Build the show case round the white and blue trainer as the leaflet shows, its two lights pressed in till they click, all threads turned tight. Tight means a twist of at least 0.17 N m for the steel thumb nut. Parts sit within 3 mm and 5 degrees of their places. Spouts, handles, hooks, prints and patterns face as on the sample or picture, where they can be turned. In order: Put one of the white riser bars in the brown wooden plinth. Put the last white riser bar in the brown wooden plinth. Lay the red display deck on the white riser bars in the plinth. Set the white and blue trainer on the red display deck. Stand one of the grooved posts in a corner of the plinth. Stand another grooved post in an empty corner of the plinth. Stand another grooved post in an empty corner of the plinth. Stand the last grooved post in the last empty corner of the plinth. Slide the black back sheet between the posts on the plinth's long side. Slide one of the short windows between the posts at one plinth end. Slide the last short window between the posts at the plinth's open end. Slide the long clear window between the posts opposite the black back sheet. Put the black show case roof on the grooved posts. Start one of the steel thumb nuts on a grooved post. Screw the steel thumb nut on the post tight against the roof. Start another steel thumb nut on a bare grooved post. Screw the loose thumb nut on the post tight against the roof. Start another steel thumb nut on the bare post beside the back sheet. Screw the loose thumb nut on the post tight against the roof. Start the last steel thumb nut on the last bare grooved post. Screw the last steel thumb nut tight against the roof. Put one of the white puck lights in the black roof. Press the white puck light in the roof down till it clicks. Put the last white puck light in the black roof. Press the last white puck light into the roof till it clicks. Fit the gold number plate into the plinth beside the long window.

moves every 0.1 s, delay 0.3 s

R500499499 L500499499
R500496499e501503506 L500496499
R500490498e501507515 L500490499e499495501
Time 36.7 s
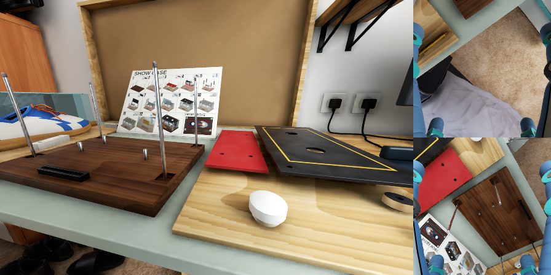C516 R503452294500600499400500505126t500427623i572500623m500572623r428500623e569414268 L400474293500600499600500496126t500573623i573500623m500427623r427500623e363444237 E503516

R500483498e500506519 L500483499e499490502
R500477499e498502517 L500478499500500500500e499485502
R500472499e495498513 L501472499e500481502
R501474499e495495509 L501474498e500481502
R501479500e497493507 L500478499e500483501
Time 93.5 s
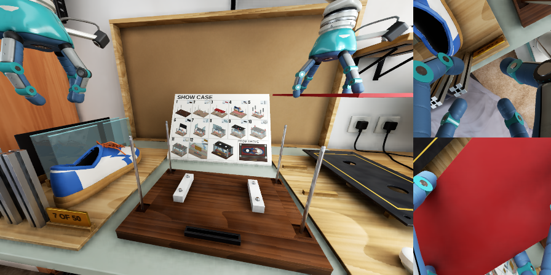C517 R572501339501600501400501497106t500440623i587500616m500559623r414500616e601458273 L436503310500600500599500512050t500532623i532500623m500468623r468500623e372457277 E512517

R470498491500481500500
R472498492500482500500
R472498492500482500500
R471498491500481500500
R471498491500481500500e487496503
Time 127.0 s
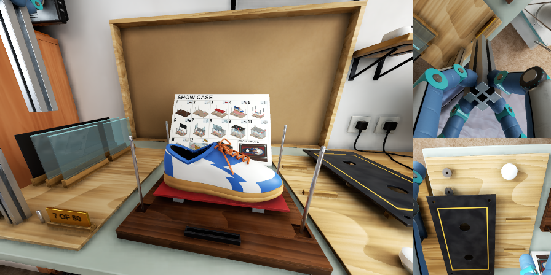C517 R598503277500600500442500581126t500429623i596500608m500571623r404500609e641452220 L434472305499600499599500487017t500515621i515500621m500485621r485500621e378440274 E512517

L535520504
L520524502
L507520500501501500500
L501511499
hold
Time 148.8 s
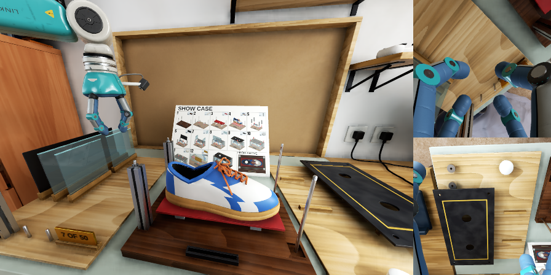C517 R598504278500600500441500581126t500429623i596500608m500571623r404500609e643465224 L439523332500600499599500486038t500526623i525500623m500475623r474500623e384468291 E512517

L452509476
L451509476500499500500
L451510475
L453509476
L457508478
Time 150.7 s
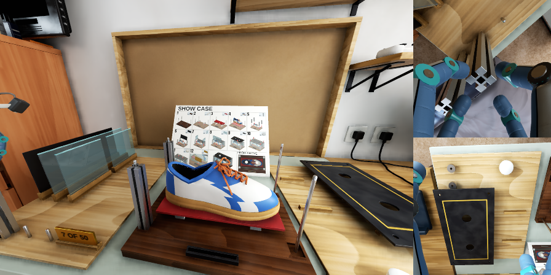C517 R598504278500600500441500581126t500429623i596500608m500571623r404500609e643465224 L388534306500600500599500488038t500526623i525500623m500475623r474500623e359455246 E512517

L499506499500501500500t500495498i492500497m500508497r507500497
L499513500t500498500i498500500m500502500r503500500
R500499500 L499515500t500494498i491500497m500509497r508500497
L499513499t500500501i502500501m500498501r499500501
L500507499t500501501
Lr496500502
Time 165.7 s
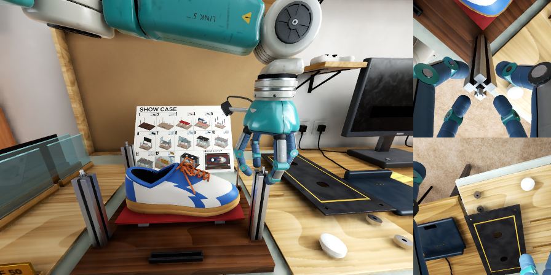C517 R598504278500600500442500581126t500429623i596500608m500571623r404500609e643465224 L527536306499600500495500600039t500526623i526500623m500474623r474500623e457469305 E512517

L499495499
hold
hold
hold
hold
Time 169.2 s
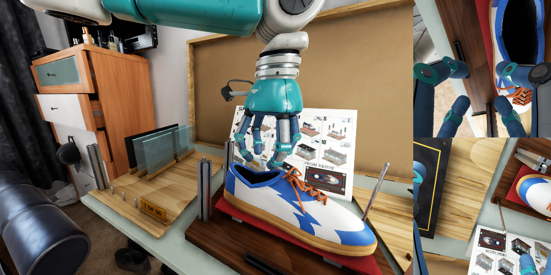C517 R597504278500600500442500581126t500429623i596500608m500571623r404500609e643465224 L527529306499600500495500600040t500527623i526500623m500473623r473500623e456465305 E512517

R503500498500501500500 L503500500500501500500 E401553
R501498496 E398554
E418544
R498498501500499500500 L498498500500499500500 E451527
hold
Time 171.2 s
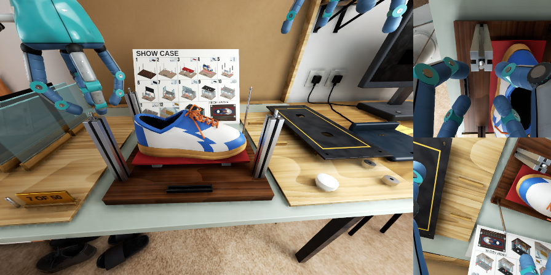C534 R555496321500600500408500538126t500429623i596500608m500571623r404500609e622458300 L456522302500600500427500568038t500526623i525500623m500474623r474500623e399457259 E479534

L451501489499487500500
L451501489499487500500
L450502489500487500500
L450501489500488501500
L450501488500488501500e483497470
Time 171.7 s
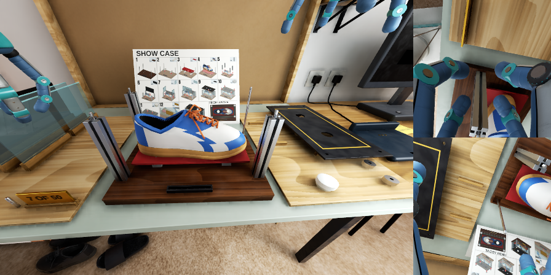C534 R555496321500600500408500538126t500429623i596500608m500571623r404500609e622458300 L425524295500600499411501546038t500526623i525500623m500474623r474500623e381457243 E479534

L450501489500487500500e486496472
L450501489500487500500
L450501489500488500500
L451501489500488500500
L451501489500487500500
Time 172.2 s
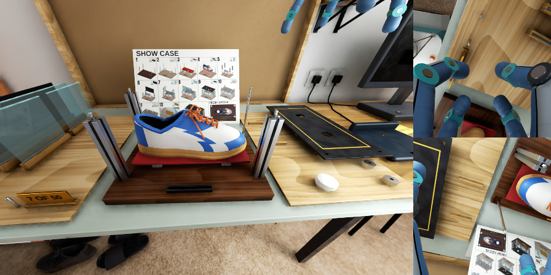C534 R555496321500600500408500538126t500429623i596500608m500571623r404500609e622458300 L397526289500600499403501523038t500526623i525500623m500474623r474500623e370456227 E479534

L452501489500488501500
L457501490500490501500
L467500492500492500500
L478500495500494500500
L489499497
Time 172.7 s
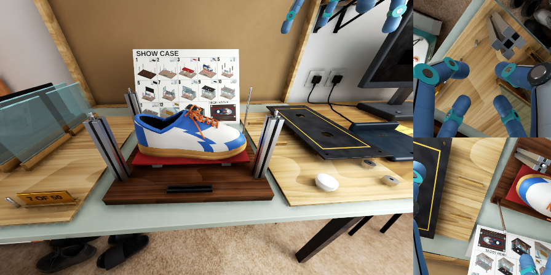C534 R555496321500600500408500538126t500429623i596500608m500571623r404500609e622458300 L371527283500600499400500500038t500526623i525500623m500474623r474500623e366457215 E479534

hold
hold
L501499500
L501500501t500497500i497500500m500503500r503500500
L501506501t500494498i493500498m500508497r508500497
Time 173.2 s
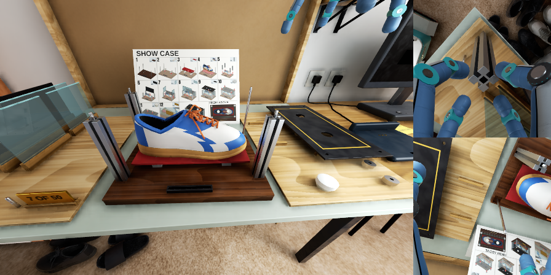C534 R555496321500600500408500538126t500429623i596500608m500571623r404500609e622458300 L362527282501600499400501493038t500526623i525500623m500474623r474500623e365458212 E479534

L500512500t500498500i498500500m500503500r503500500
L500514499t500494498i492500497m500509497r508500497
L500513499t500501501i502500501m500498501r498500501
L500507500i502500501
hold
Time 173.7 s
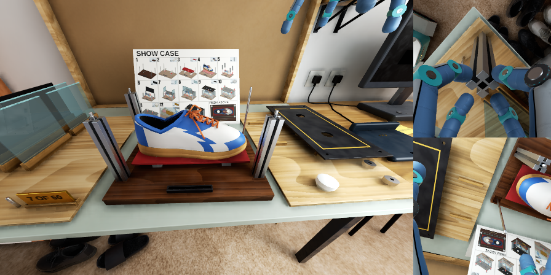C534 R555496321500600500408500538126t500429623i596500608m500571623r404500609e622458300 L362531282500600499400500493029t500522622i521500622m500479622r479500622e365459213 E479534

L501499499
Lt500496500i497500500m500503500r503500500
Lt500495500i496500500m500504500
Lt500495500m500504500r504500500
Lt500495500i496500500m500504500r504500500
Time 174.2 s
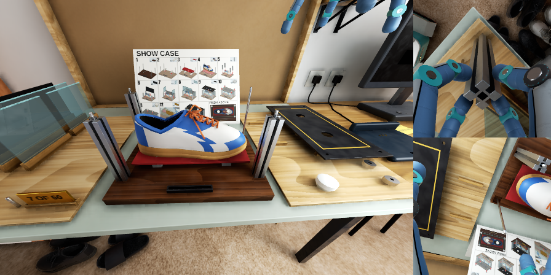C534 R555496321500600500408500538126t500429623i596500608m500571623r404500609e622458300 L363534282501600499400500493031t500522623i522500623m500478623r478500623e365461213 E479534

Lt500495500i496500500m500504500r504500500
Lt500500499i496500500m500505500r504500500
Lt500500499i501500500m500499500r502500500
Lt500491496i490500495m500511495r510500495
Lt500483492i479500488m500521488r520500489
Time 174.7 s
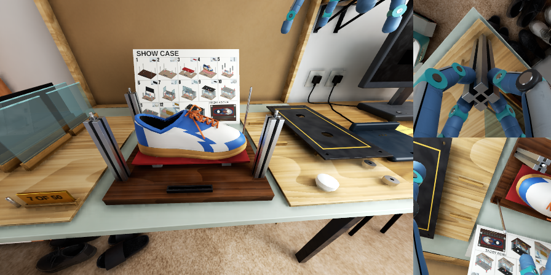C534 R555496321500600500408500538126t500429623i596500608m500571623r404500609e622458300 L362534282500600499400500493021t500516624i518500623m500482623r482500623e365461213 E479534

Lt500478488i472500482m500528482r527500482
Lr526500483
Lt500482490i478500486m500523486r522500486
Lt500486492i482500490m500518490r518500490
hold
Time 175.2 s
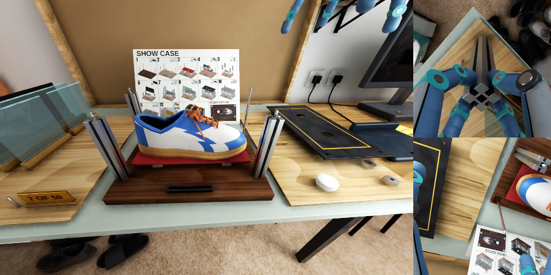C534 R555496321500600500408500538126t500429623i596500608m500571623r404500609e622458300 L362534282500600499400500493017t500514623i515500622m500485622r485500622e365461213 E479534

hold
Lt500485492
hold
hold
hold
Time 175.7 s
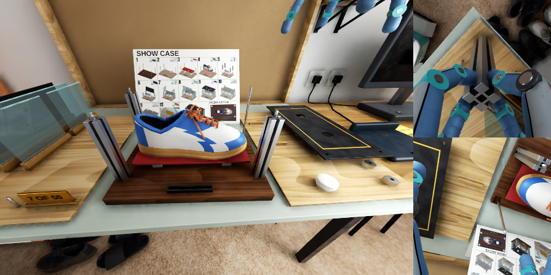C534 R555496321500600500408500538126t500429623i596500608m500571623r404500609e622458300 L362534282500600499400500493017t500515623i515500622m500484623r485500622e365461213 E479534

L500487499
L500475499
L501465499
L501459499t500484492i481501489m500520489r519501489
L500456499t500482490i478501487m500522486r522501486e503481496
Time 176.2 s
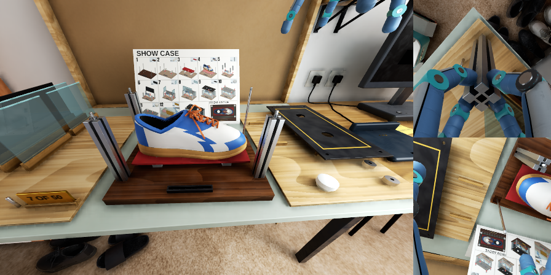C534 R555496321500600500408500538126t500429623i596500608m500571623r404500609e622458299 L362531282500600499400500493017t500515623i515500622m500484623r485500622e365460213 E479534

L500456499t500480488i476501484m500525484r524501484
R501499499 L501456499i475501483m500525483r525501483
L501457499i475501484m500525484r525501484
L500458499i475501484r525501484
L500459499i476501485r525501484
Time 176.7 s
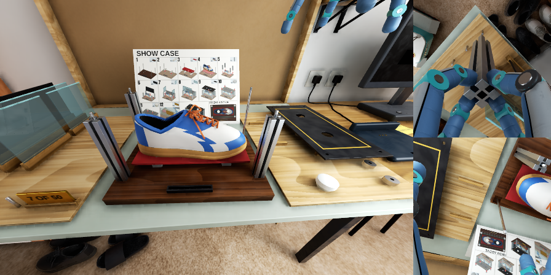C534 R555496321500600500408500538126t500429623i596500608m500571623r404500609e622458300 L362509282500600499400500493016t500515623i515500622m500485622r485500622e366451211 E479534

L501466500i476501485r525501484
L501476500i476501485r525501484
L500487499i476502485r525502484
Li476502485r525502484
Li476502485r525502484
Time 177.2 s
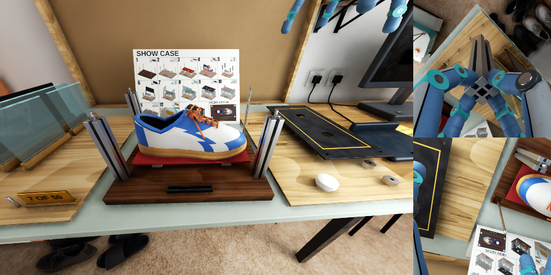C534 R555496321500600500408500538126t500429623i596500608m500571623r404500609e622458299 L362490282500600499400500493016t500515623i515500622m500485622r485500622e368445211 E479534

Li476502485r525502484
Li476502485r525502484
Li476502485r525502484
Li476502485r525502484
L500499499i476502485r525502484
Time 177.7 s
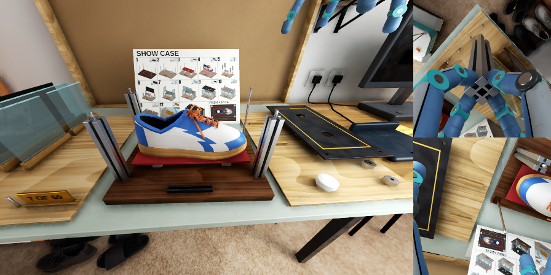C534 R555496321500600500408500538126t500429623i596500608m500571623r404500609e622458299 L362487282500600499400500493016t500515623i515500622m500485622r485500622e368444211 E479534

Li476502485m500524485r525502484
Li476502485r525502484
Li476502485r525502484
Li476503485r525502484
Li476503485r525503484 B500500497
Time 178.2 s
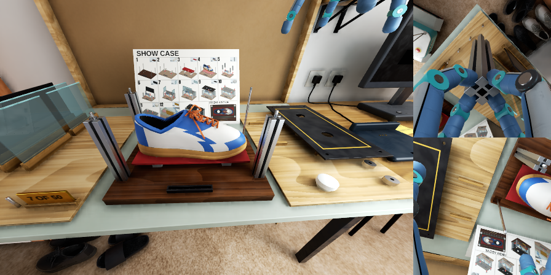C534 R555496321500600500408500538126t500429623i596500608m500571623r404500609e622458299 L362488282500600499400500493016t500515623i515500622m500485622r485500622e368444211 E479534

Li476503485r525503484 B500500489
Li476503485r525503484 B500500475
L502498500t500479487i476503485r525503484 B500499461
R502498498 Li476503485r525503484 B500498451
R501499500 L501499501i476503485r525503484 B500497443
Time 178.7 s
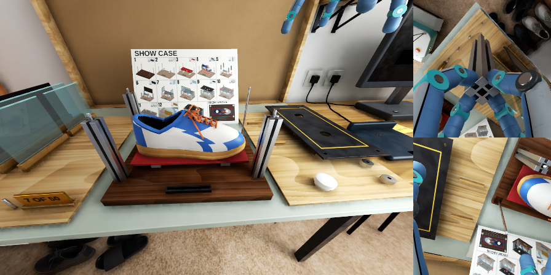C534 R555496321500600500408500538126t500429623i596500608m500571623r404500609e622458300 L362488282500600499400500493016t500515623i515500622m500485622r485500622e368444210 E479534

Li476503485r525503484 B500495434
R501499500 Li476503485r525503484 B500493430
L501498501i476503485r525503484 B500491427
Li476503485r525503484 B500489427
Li476503485r525503484 B500486429
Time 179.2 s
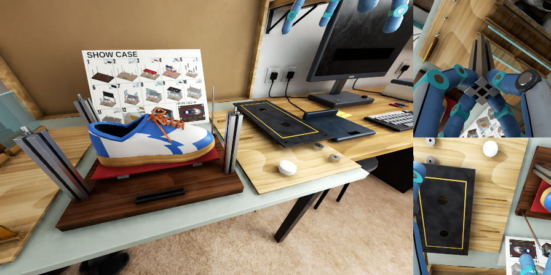C534 R555496321500600500408500538126t500429623i596500608m500571623r404500609e620458303 L363488282500600499400500493016t500515623i515500622m500485622r485500622e368445208 E479534

Li476504485r525503484 B500484434
Li476504485r525503484 B500481439
L500499499i476504485r525504483 B500479446
Li476504485r525504483 B500477453
Li476504485r525504483 B501475460
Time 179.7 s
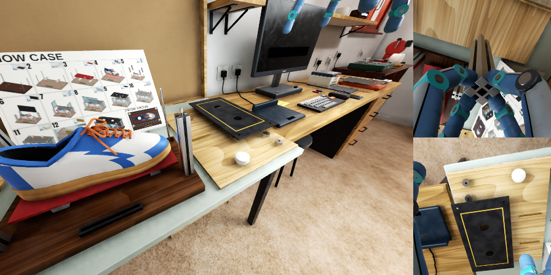C534 R555496321499600500408500538126t500429623i596500608m500571623r404500609e621458302 L363488283500600499400500493016t500515623i515500622m500485622r485500622e368444209 E479534

L500498499i476504485r525504484 B502474470
Li476504485r525504484 B504473482
R500499500 Li476504485r525504484
R500499500 L500498498i476504485r525504484
Li476504485m500523486r525504484
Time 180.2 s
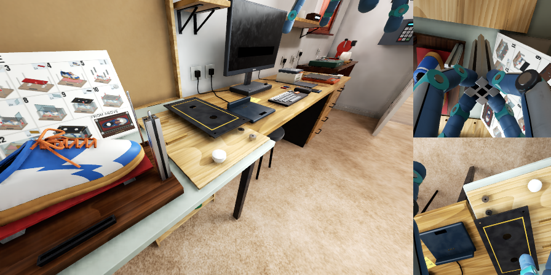C534 R555496321499600500408500538126t500429623i596500608m500571623r404500609e622458300 L363488282500600499400500493016t500515623i515500622m500485622r485500622e368444211 E479534

Li476504485r525504484
Li476504485r525504484
Li476504485r525504484
Li476504485r525504484
Li476504485r525504484
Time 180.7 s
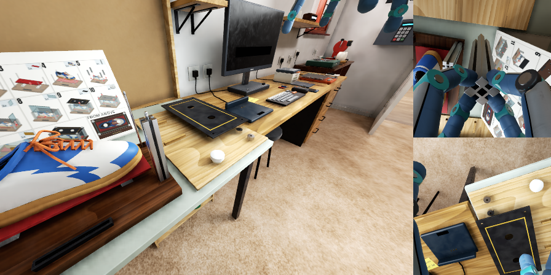C534 R555496321500600500408500538126t500429623i596500608m500571623r404500609e623458299 L363488282500600499400500493016t500514623i515500622m500485622r485500622e368444211 E479534

Li476504485r525504484
Li476504485r525504483 B500500500
Li476504485r525504483 E509499
Li476504485r525504483 E533497
L499498498i476504485r525504483 E566496
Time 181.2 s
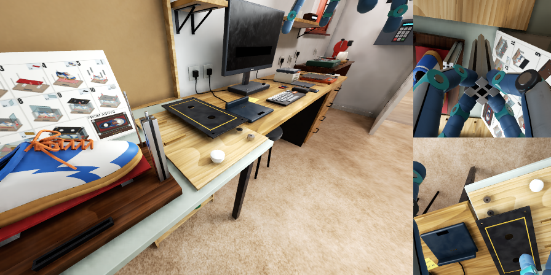C534 R555496321500600500408500538126t500429623i596500608m500571623r404500609e623458299 L363488282500600499400500493016t500515623i515500622m500485622r485500622e368444212 E479534

R498500502 Li476504485r525504483 E599494
Li476504485r525504483 E620493
R501498497 Lt500479486i476504485r525504483 E626492
R501498497 L501497499i476504485r525504483 E616493
Li476505485r525504484 E591494
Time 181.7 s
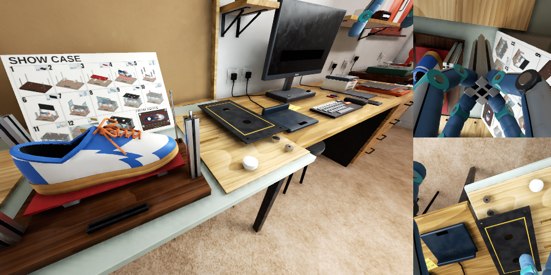C533 R581497301500600500423500564126t500429623i596500608m500571623r404500609e639458260 L385488321500600499403500523016t500514623i515500622m500485622r485500622e370445251 E497533

L501499500i476505485r525504484 E556497
Li476505485r525504484
Li476505485r525504484
Li476505485m500522487r525505484
Li476505485r525505483
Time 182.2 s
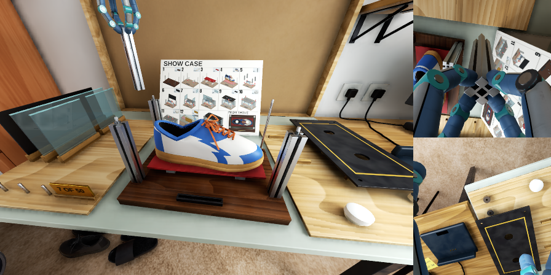C531 R608498251500600500465500594126t500429623i596500608m500571623r404500609e638459188 L448489366500600499427500568016t500514623i515500622m500485622r485500622e400446313 E526532

Li476505485r525505483
Li476505485r525505484
L501498499i476505485r525505484
L509497496500503500500i476505485r525505483
L520495492500506500500i476505485r525505483
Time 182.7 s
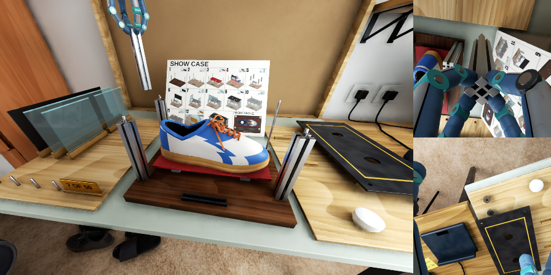C531 R608498249500600500467500594126t500429623i596500608m500571623r404500609e638459185 L451489367500600499428500570016t500514623i515500622m500485622r485500622e402446315 E528532

L533493488500509500500i476505485r525505483
L542492485500511500500i476505485r525505484
L547492483500513500500i476505485r525505484
L548493483500514500500i476505485r525505483
L548492483500514499500i476505485r525505483
